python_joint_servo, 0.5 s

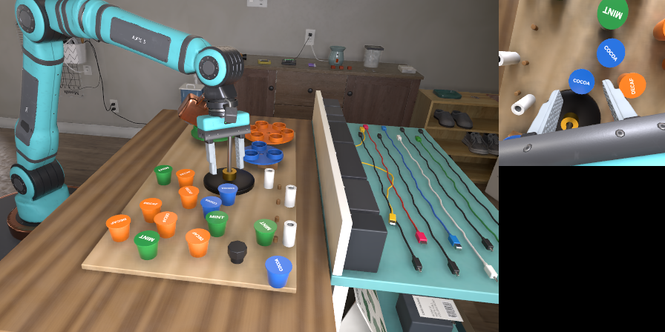R joints 27 18 83 -6 71 -145, 771 -389 111, 9 -16 -98, -87 -49 0, 59. Camera 820 -1137 492, 0 89 -45, 100 2 4
arm.servo_j([0.474, 0.310, 1.446, -0.105, 1.230, -2.530])
arm.gripper.move(0.059)

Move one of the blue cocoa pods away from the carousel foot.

arm.servo_j([0.475, 0.324, 1.469, -0.102, 1.198, -2.534])
